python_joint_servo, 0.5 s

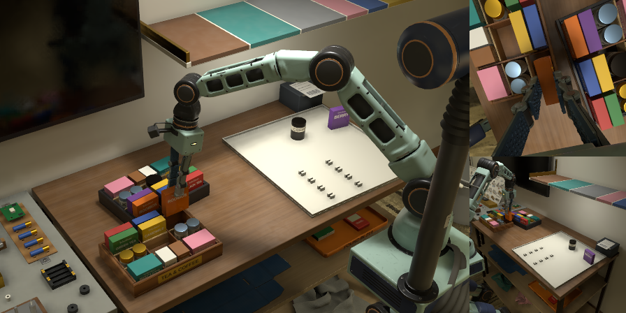R joints -23 43 18 72 -5 61 -53, 535 378 144, 0 17 -98, 100 0 0, 22. Torso joints 251. Base. Camera -628 1072 1163, 66 -50 -56, -59 -81 3
arm.servo_j([-0.398, 0.756, 0.309, 1.248, -0.079, 1.057, -0.918])
arm.gripper.move(0.022)
torso.move(0.251)
base.move(0.000, 0.000, 0.000)

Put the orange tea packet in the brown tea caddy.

arm.servo_j([-0.408, 0.780, 0.313, 1.238, -0.084, 1.040, -0.925])
arm.gripper.move(0.019)
